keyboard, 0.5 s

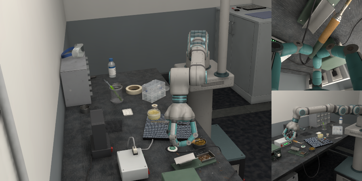R 135 726 1071, -5 93 -37, 50 -30 -82, 9, tips 0 -21 161, 6 6 160, -11 7 158. Camera 849, -2 40 92, 100 6 0

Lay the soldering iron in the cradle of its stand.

> f42 w3 e3 x9
